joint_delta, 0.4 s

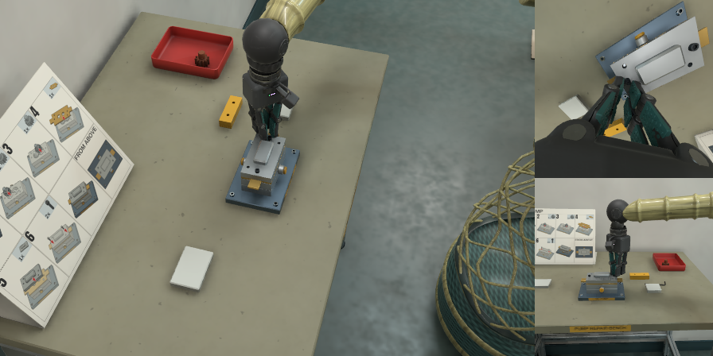R joints 111 19 71 78 112 83 -59, 848 11 95, 0 0 -100, 91 41 0, 13. Torso joints 504. Camera 931 1039 1132, -6 -65 -76, -100 8 0

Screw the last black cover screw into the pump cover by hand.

R535497451525539466875487
